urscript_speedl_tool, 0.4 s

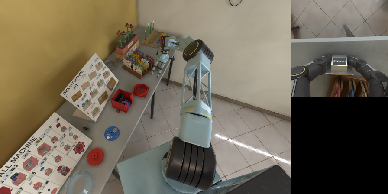R 142 894 1027, -9 99 5, -48 0 -88, 33, tips 0 -30 176, 30 124 158, 0 27 178, -30 124 158. Base. Camera 920, 0 80 60, 100 0 0

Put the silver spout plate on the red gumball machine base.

speedl(in_tool([0.000, 0.000, 0.000, 0.00, 0.00, 0.00]), a=5)
rq_move(228)
set_thumb([0.000, 0.020, -0.006])
set_index([0.000, -0.027, 0.022])
set_middle([0.000, -0.029, -0.009])
set_ring([0.000, -0.026, 0.021])
set_base([0.000, 0.000, 0.000])
